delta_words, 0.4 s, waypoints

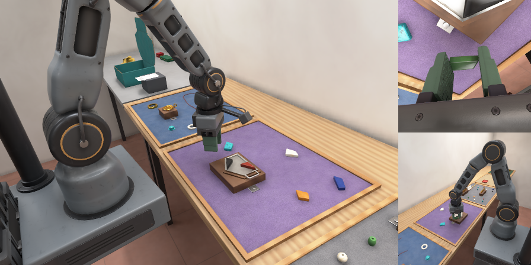R -5 399 667, -1 100 0, -29 0 -96, 33. Base. Camera 477, -5 47 88, 99 11 0

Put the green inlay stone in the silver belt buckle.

R right 41 near 48 ccw 45 close 5 B500500500
